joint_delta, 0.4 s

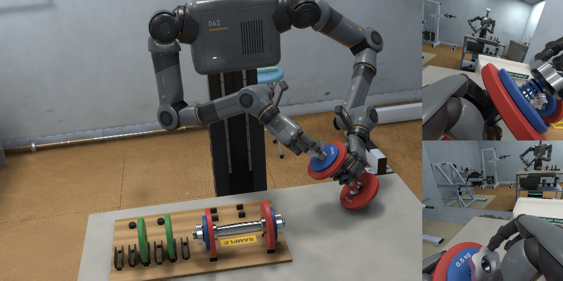R joints 8 6 -50 114 -4 -59 69, 468 144 1052, 2 66 -75, 100 4 6, 24, tips 15 17 123, 26 71 125, 6 45 64, -13 42 57. L joints -17 59 -29 114 13 -1 87, 468 207 960, 21 -77 -61, -98 -19 -11, 5, tips 15 -35 122, 24 -57 124, 6 -57 123, -14 -63 120. Torso joints 799. Base. Camera 1742 -211 1775, -89 5 -46, 11 99 -9

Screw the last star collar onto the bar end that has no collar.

R557477463476453330751485t507531492i498470489m500500500r500501500 L493504506506499500501495t505477491i498517493m500504498r500502499 B500500500
